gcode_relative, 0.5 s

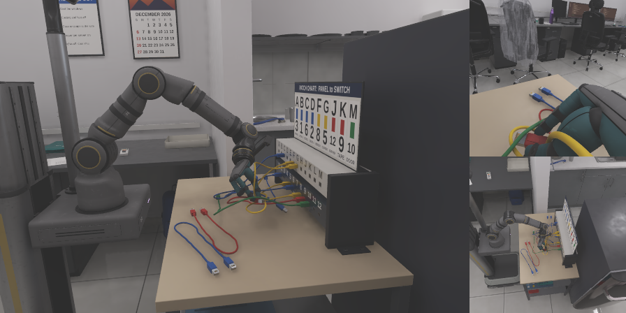R 489 -168 96, 36 -51 -78, -81 -59 0, 10, tips 13 16 105, 15 39 104, 6 38 54. Base. Camera 352 -933 394, 12 97 -23, 99 -13 -3

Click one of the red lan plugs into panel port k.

G91 G1 X40.7 Y5.0 Z38.4 A0.6 B0.4 C26.6 S0.0
